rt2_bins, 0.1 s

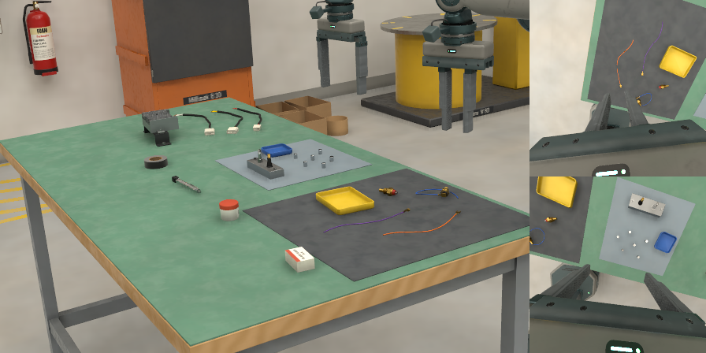R 538 -482 195, 0 0 -100, 0 -100 0, 128. L 645 -11 200, 0 0 -100, 27 -96 0, 34. Camera 1853 1072 652, -53 -78 -32, -81 58 -7

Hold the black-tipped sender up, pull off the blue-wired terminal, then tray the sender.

0 128 128 128 128 128 128 0 119 117 118 130 127 137 187
